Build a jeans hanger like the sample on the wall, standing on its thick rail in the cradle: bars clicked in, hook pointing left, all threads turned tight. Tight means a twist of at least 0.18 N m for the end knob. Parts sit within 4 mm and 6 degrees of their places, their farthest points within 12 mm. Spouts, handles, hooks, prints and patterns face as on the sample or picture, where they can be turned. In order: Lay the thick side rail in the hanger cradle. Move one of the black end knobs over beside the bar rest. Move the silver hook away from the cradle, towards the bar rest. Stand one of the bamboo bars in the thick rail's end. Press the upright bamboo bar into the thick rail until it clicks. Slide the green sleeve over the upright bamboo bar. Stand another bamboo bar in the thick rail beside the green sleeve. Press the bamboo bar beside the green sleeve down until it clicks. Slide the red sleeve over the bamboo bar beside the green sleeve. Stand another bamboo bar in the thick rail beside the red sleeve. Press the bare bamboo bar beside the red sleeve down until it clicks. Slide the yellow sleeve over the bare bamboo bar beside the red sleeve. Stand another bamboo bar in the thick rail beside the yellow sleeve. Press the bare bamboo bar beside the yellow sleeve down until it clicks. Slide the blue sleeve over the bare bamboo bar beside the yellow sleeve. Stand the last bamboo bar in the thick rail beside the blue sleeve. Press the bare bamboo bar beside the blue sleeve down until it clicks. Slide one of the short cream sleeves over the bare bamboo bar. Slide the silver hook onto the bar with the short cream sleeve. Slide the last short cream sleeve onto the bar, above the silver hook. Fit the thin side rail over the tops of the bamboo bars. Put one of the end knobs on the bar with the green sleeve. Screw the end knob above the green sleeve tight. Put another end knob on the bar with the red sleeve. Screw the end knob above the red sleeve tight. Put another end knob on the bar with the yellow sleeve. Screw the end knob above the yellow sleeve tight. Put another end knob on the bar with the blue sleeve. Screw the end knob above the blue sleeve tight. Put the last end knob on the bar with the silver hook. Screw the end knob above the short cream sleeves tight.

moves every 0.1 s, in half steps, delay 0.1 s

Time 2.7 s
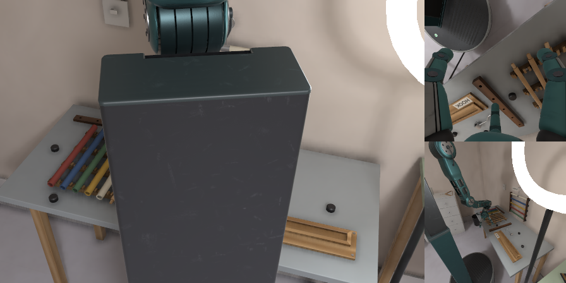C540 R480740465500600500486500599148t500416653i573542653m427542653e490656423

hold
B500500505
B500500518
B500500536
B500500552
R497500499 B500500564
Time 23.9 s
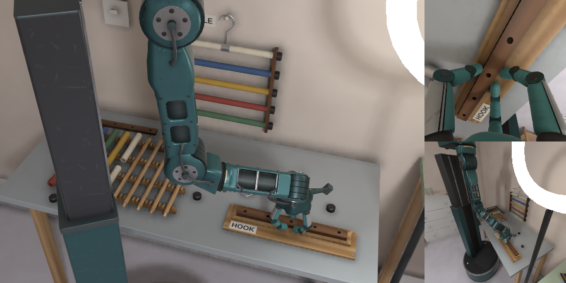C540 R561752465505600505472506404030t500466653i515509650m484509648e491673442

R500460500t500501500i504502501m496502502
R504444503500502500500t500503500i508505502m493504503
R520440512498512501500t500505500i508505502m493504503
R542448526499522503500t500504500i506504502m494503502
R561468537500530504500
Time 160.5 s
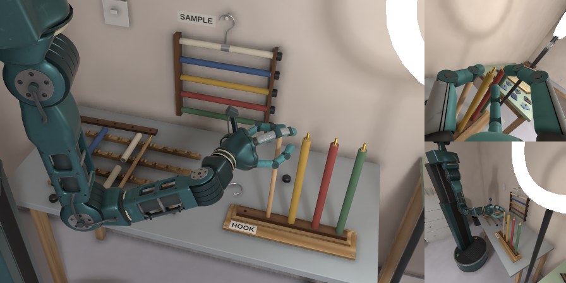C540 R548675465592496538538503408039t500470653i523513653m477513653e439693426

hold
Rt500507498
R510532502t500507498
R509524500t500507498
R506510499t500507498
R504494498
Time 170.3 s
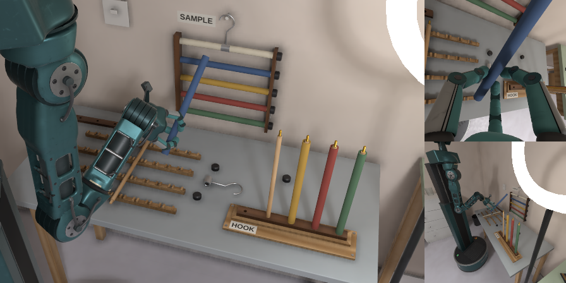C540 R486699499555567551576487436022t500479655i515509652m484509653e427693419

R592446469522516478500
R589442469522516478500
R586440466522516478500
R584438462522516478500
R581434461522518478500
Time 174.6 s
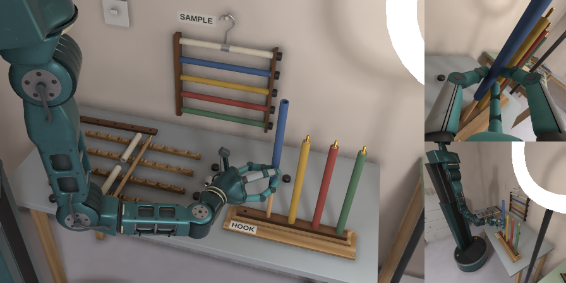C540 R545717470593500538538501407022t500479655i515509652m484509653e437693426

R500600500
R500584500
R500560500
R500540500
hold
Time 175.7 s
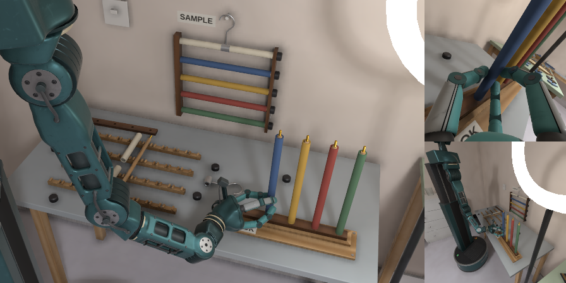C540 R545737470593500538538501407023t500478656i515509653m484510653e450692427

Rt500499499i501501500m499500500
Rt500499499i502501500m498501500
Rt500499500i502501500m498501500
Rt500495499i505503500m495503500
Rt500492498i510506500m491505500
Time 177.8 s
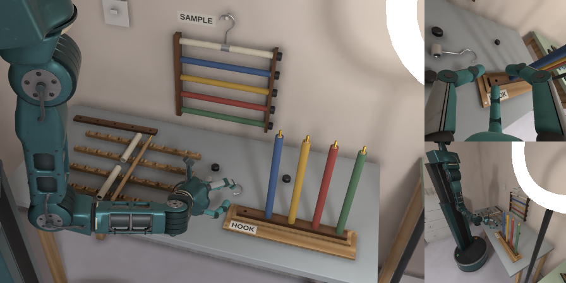C540 R512734478568547556567490426042t500471653i525515653m475514653e421692425

R402494549456472538500
R397496545461476533500
R396496543463478530500
R395496539465480529500
R395496537465480529500
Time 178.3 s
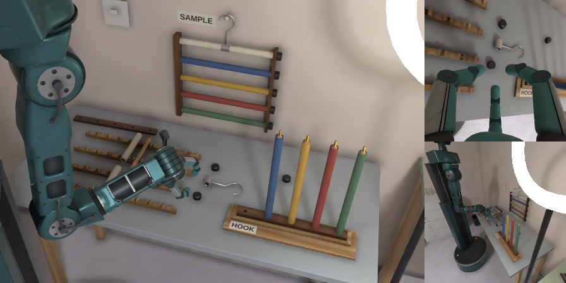C540 R485734490538582543584489447042t500471653i525515653m475514653e423692419

R394498538465482529500
R394502538464482527500
R393506536466482526500
R393510536466482526500
R403518531469484522500
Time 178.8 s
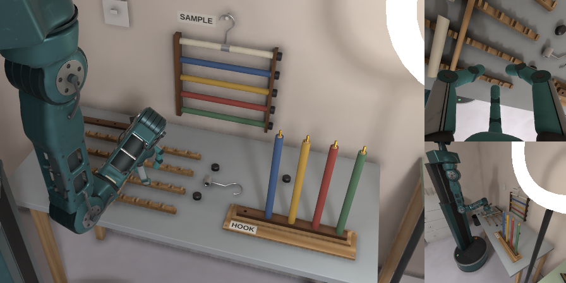C540 R457735497513598518593494464042t500471653i525515653m475514653e433693424

R418526528474488520500
R442528518483492515500
R465522511489494510500
R485512505
R495504503
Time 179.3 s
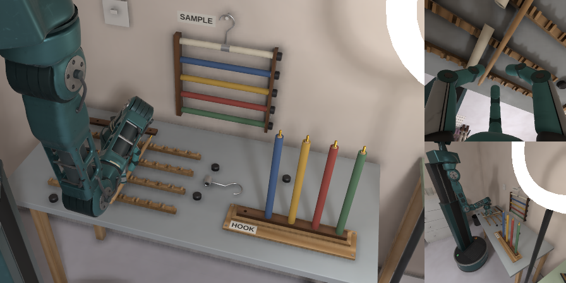C540 R441741502501600500596499473042t500471653i525515653m475514653e437693435

hold
hold
R500508500t500505500i496498500m505497500
R500516500i495497500
R499530498t500505500m505497500
R499540498t500501499i499499499m502499499
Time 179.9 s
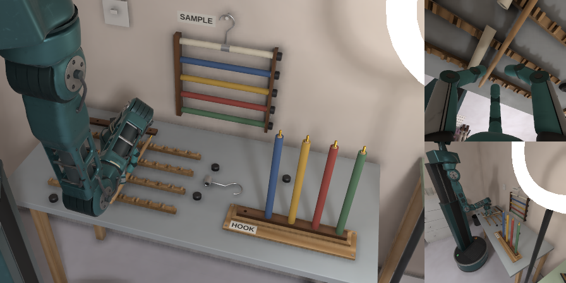C540 R441743502500600500596500473033t500475653i522513653m479512653e437693435

R499544498t500507498i492496497m509495496
R500540500501500502500t500502500i498499500m501499500
R500530500t500503499i495497498m505497498
R500520500t500509496i488493494m511493494
R500510500t500499501i501501501m497502501
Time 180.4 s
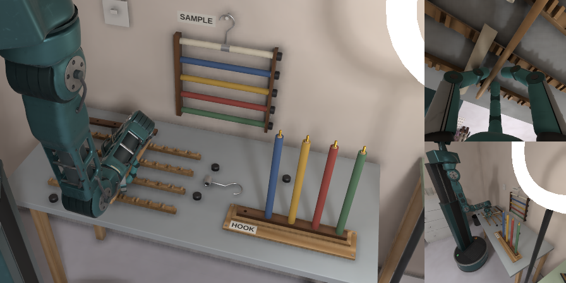C540 R441753502499600500596501473020t500480651i516509651m485508651e437693434

hold
Rt500495502i508505504m491505504
Rt500498501i504502502m496502502
Rm499500500
Ri499500500
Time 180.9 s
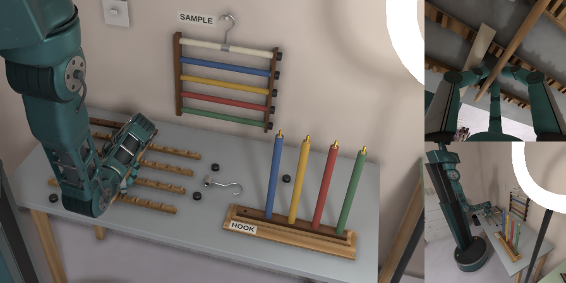C540 R441753502499600500596501473028t500478653i519511653m481511653e437693434

Rt500506500i495497500m505497500
Rt500510500m505497500
Rt500510499
Rt500512498i497498500m503498500
Rt500513497i495497499m505497499
Rt500514496i493496497m507496498
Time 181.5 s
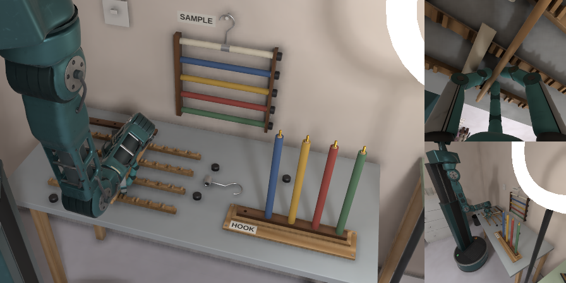C540 R440753502499600500596501473018t500485654i516509654m484509654e437693434

R500502500t500517493i492495496m509495497
Rt500521489i491495495m510494495
Rt500523487i491495495
hold
hold
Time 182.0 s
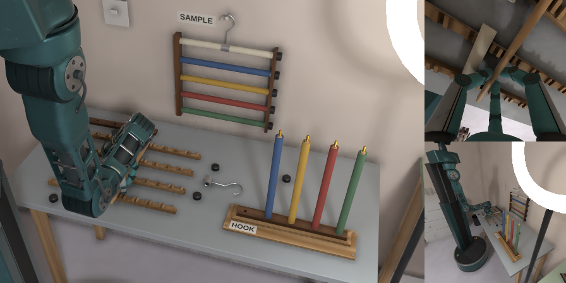C540 R440753502499600500596501473016t500487655i516509653m485509654e437693434

R502490499
R502478499
R500458500
R504442500502500499500
R524434495510502493500
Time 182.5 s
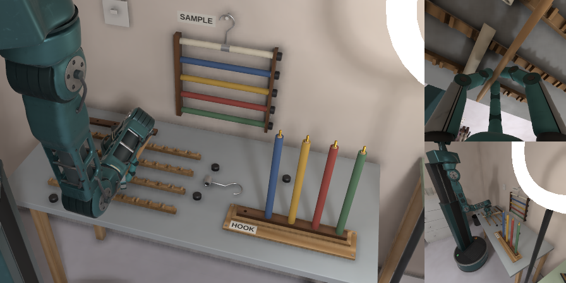C540 R441746502500600501596501473016t500487655i516509653m485509654e437693434

R548436489519506488500
R569450481527510487500
R581462479532510484500
R585474478533510481500
R585482478532510479500
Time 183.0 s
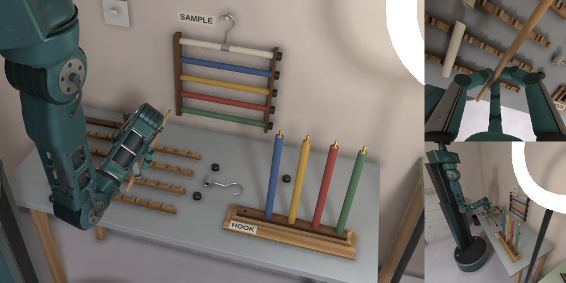C540 R456734499510597521594497466016t500487655i516509653m485509654e435693427

R585486478532512479500
R585488478532512479500
R583490478534512478500
R580492478531512478500
R580492478531512478500
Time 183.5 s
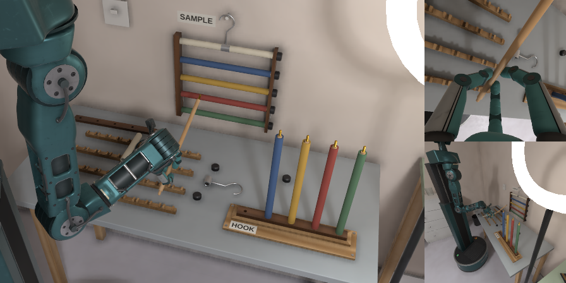C540 R481730493532582548589493454016t500487655i516509653m484509654e425693420

R579492478531512478500
R576494478531514478500
R571494476531514478500
R568494475531514478500
R563496475531512478500
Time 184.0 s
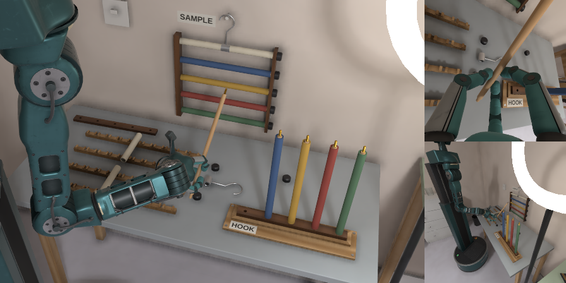C540 R498728489549561562582492443016t500487655i516509653m484509654e422692422

R562498476531514478500
R561498474531514478500
R558500473529514477500
R558502473529516477500
R556508474529516478500
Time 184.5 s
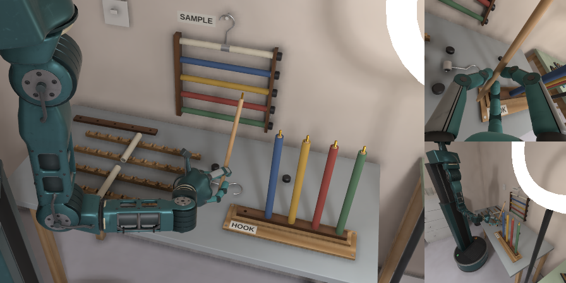C540 R515727482566531568573494432016t500487655i516509653m484509654e425693425

R555514475529516478500
R546522477526514480500
R539526480521512483500
R529524486514510488500
R518518491510506493500
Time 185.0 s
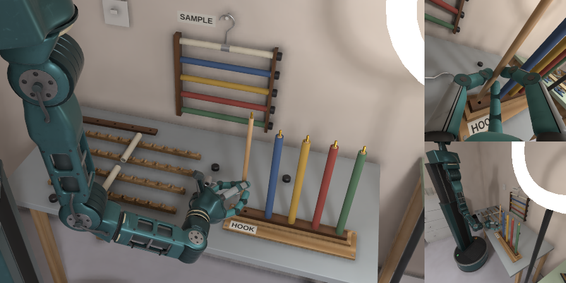C540 R528731476578502563563499422016t500487655i516509653m484509654e439693426

R506510495
hold
hold
R500500500500502500500
hold
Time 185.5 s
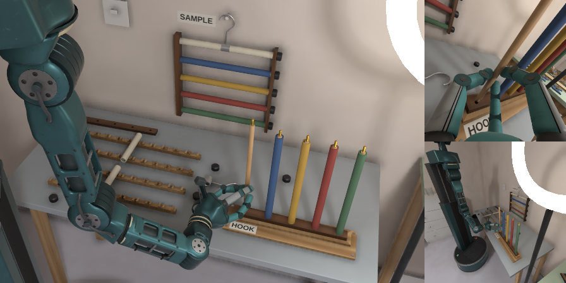C540 R529732475578500562562500422016t500487655i516509653m484509654e441693426

hold
R501504502498500501500
R503508501
R503512501
R501512502
R500510500
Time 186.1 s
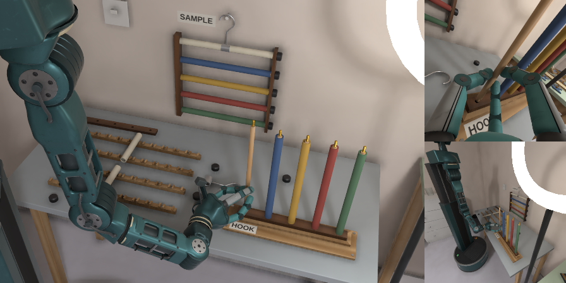C540 R529734475579501561561500421016t500487655i516509653m484509654e442693426

R500510500
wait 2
R500500500
hold
Rt500517492i493496497m507496497
R500504500t500506497i498499499m503499499
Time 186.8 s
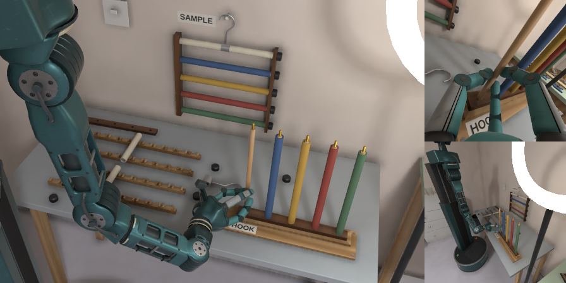C540 R529736475579501561561500421016t500487655i516509653m484509654e444693426

R500506500t500499500i501500500m499500500
R500508500t500499500i501501500m499501500
R500508500t500499500i502501500m498501500
Rt500499499i503501500m498501500
Rt500495498i505503499m495503499
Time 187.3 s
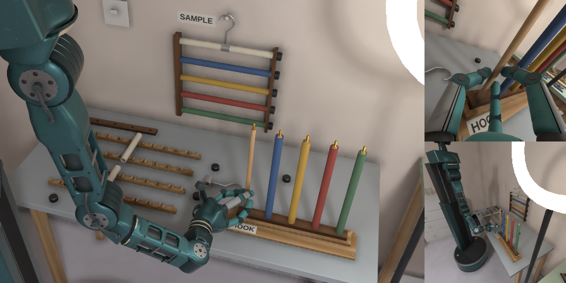C540 R529737475579500561561500421022t500483655i518510653m483510654e445693426

R493500495t500488497i508505499m490505499
R482500487t500490498
R467498474t500495499i503502500m497502500
R458490465i499500500m502499500
R461460466t500501500i498499500
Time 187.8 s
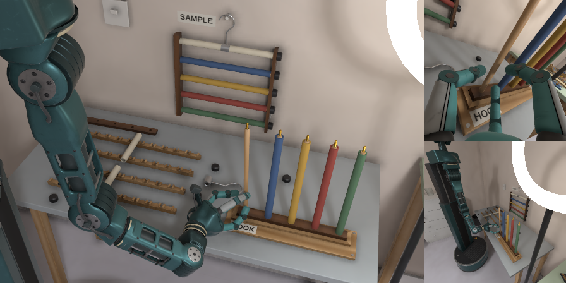C540 R525737472579501562562500421041t500473652i525514652m475515653e442693426

R473428473
R486404485
R496392493
R502388499502502499500
R506386504
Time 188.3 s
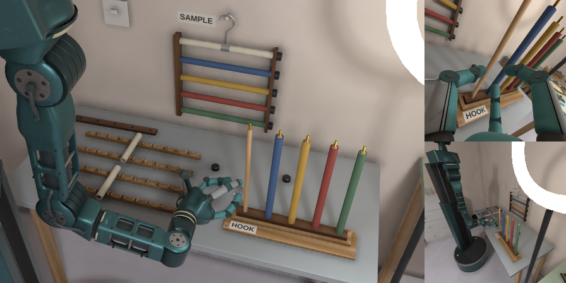C540 R520716467579502561561500421037t500474652i523513652m477513653e425693428

R506386508502504499500
R505386511501504497500
R501390515501504497500
R500392518501504497500
R498404519502504499500
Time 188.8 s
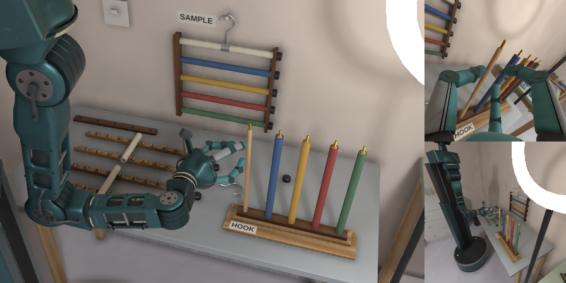C540 R521688469581501559559500419037t500474652i523513652m477513653e419692428

R498420519502504499500
R498444514502504499500
R498466510
R500484504
hold
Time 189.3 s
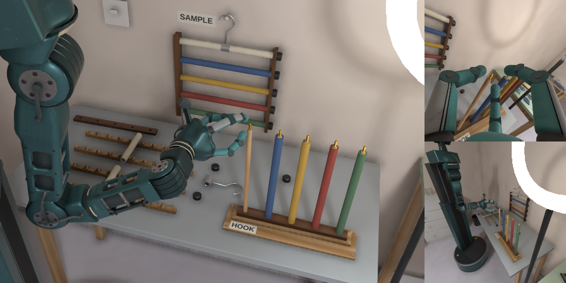C540 R520672473583501556556500417037t500474652i523513652m477513653e420692426

hold
hold
R507500496
R516500492499500498500
R530500485
R540500482
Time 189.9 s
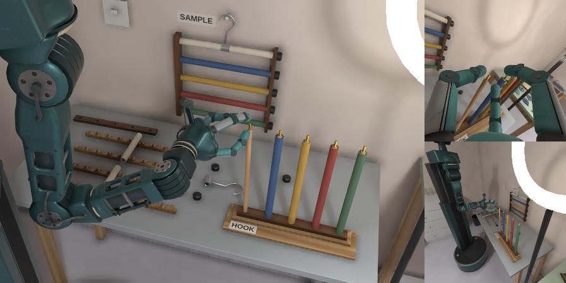C540 R523671472583500556556500417037t500474652i523513652m477513653e422693426

R547500492
R543504505
R530512512
R515518508
R504518504
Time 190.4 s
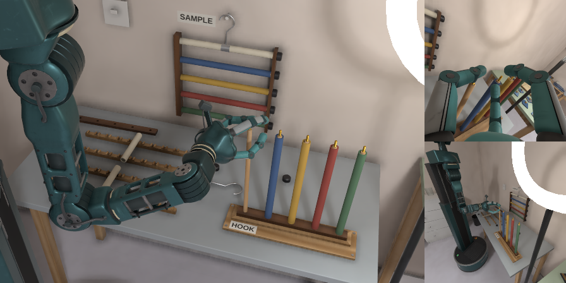C540 R533674472583500556556500417037t500474652i523513652m477513653e432693426

R501516502
R505516497500500500500
R511516495
R513522496
R513528500
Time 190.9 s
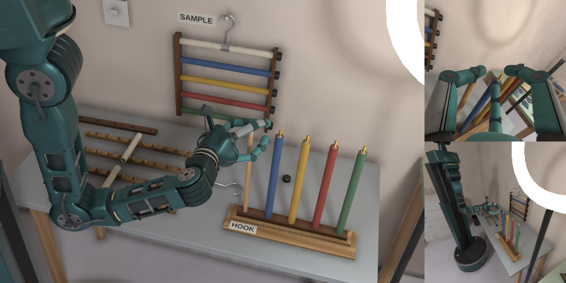C540 R534674471583498556556500417037t500473652i523513652m477513653e433693426

R510536502
R506538504
R504540504
Rt500501500
R504538504
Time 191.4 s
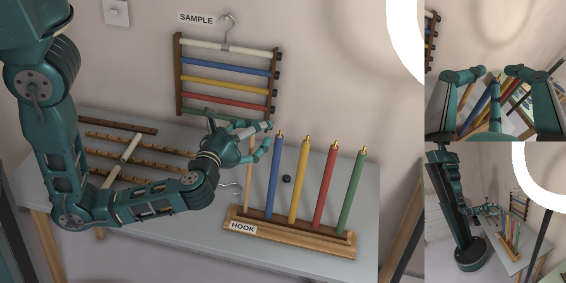C540 R535675471583496556556502417037t500473653i523513652m477513653e434693426

hold
R504536503t500502499
R501528502
R501514502
R500496500
